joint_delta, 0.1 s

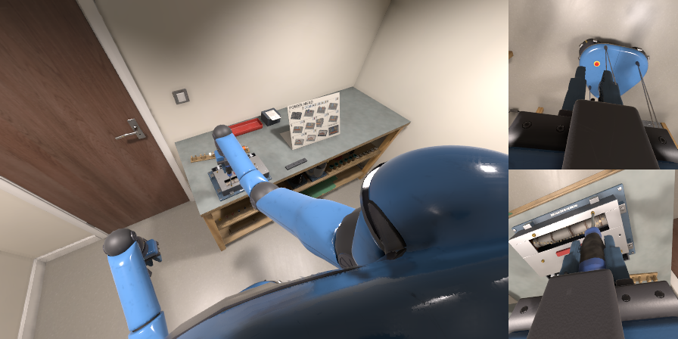R joints -4 40 61 0 -101 -167, 656 -176 1049, 0 0 -100, 16 99 0, 30. L joints 3 -3 114 0 -111 -3, 410 231 1003, 1 0 -100, 0 -100 0, 22. Torso joints 844. Base. Head -27 52. Camera 96 -34 1763, 55 -28 -79, -45 -89 0

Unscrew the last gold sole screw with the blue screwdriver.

R501498516502488570470 L500499501500500500500 B500500500
